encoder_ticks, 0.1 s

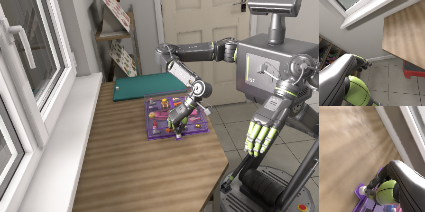R joints 96 32 -107 121 54 -98 101, 438 -150 40, -7 -24 -97, 96 -26 0, 0, tips 15 40 125, 17 53 126, 7 44 74, -9 40 66, -21 39 60. L joints 101 68 -71 116 79 -90 47, 454 289 241, 0 0 -100, -100 0 0, 96, tips 15 12 123, 21 -106 124, 4 -106 125, -13 -107 122, -28 -104 102. Torso joints 303. Base. Camera 1033 702 762, -45 -75 -49, -82 56 -11
3141,2418,834,3428,2668,934,3192,0,15,40,125,17,53,126,7,44,74,-9,40,66,-21,39,60,3197,2816,1239,3373,2947,1028,2586,96,15,12,123,21,-106,124,4,-106,125,-13,-107,122,-28,-104,102,303,0,0,2048

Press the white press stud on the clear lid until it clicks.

3130,2414,823,3424,2653,941,3200,0,16,54,120,19,40,121,7,44,71,-10,40,63,-21,39,56,3193,2818,1237,3376,2944,1033,2588,96,15,12,123,21,-106,124,4,-106,125,-13,-107,122,-28,-104,102,307,0,0,2048
